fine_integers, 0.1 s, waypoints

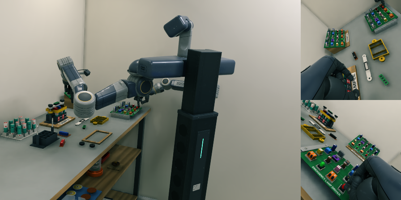R 539 -86 56, 12 35 -93, 49 80 36, 0, tips 21 44 80, 19 39 121, 6 44 75, -10 40 66, -22 38 60. L 408 411 167, -1 0 -100, -82 58 0, 11, tips 15 -28 124, 15 -65 125, 6 -43 74, -10 -40 66, -21 -39 59. Base. Camera -1181 1041 650, 79 -56 -26, -56 -82 9
53907,-8595,5574,8060,29554,5865,0,2087,4441,8019,1902,3948,12104,607,4351,7457,-994,3989,6637,-2179,3847,5996,40832,41129,16700,14390,-27845,-14,1071,1543,-2847,12402,1514,-6529,12543,588,-4308,7364,-967,-3994,6600,-2125,-3899,5923,0,0,0

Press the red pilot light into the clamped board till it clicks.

56465,-9059,5907,10342,28595,5580,0,2085,4457,8029,1852,4354,12312,572,4325,7408,-1044,4028,6638,-2174,3848,5987,40694,41030,16813,14310,-27908,19,1097,1553,-2851,12402,1564,-6482,12535,572,-4333,7384,-970,-3988,6600,-2130,-3887,5889,-4,-7,-6
